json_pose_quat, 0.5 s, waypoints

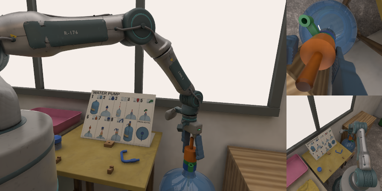R 582 -403 61, 0 0 -100, 59 80 0, 70. Base. Camera -159 -501 465, 90 39 -21, 41 -91 3
{"arm": {"position": [0.582, -0.403, 0.061], "rotation": [0.002, 0.312, 0.950, -0.001], "gripper": 0.070}, "base": [0.000, 0.000, 0.000]}

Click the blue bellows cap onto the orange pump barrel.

{"arm": {"position": [0.584, -0.398, 0.061], "rotation": [0.005, 0.306, 0.952, -0.002]}}
